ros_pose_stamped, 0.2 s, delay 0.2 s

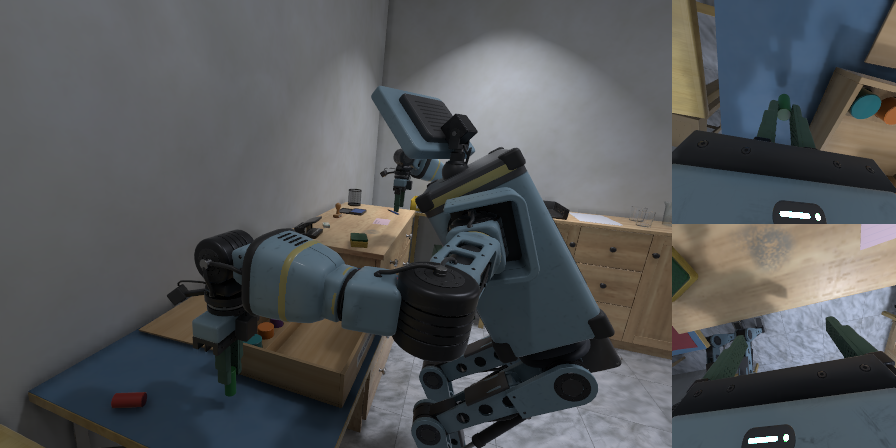R 357 -446 190, 0 0 -100, 0 -100 0, 110. L 456 577 70, 1 0 -100, 0 -100 0, 18. Base. Camera 141 978 462, 32 -91 -25, -94 -34 5
right_pose: {position: {x: 0.3572, y: -0.4456, z: 0.1905}, orientation: {x: 1.000, y: 0.000, z: 0.000, w: 0.000}}
right_gripper: {position: 0.1100}
left_pose: {position: {x: 0.4562, y: 0.5773, z: 0.0704}, orientation: {x: 1.000, y: 0.002, z: 0.003, w: 0.001}}
left_gripper: {position: 0.0177}
base: {forward: 0.0000, left: 0.0000, turn_left: 0.000}

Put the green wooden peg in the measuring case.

right_pose: {position: {x: 0.3571, y: -0.4457, z: 0.1904}, orientation: {x: 1.000, y: 0.000, z: 0.000, w: 0.000}}
left_pose: {position: {x: 0.4593, y: 0.5509, z: 0.1327}, orientation: {x: 1.000, y: 0.002, z: 0.003, w: 0.001}}
left_gripper: {position: 0.0108}
base: {forward: -0.0001, left: -0.0001, turn_left: 0.000}
